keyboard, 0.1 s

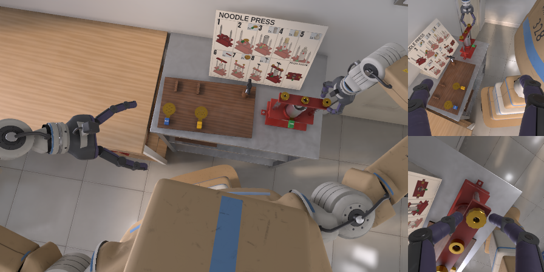R 438 904 302, 0 100 0, 31 0 -95, 38, tips 0 -28 146, 0 27 147. L -158 591 119, 75 64 17, 21 1 -98, 126, tips 0 75 146, 0 -74 147. Base. Camera 1921, 0 98 19, 100 0 0

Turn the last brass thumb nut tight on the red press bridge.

R> a1 f1 q13
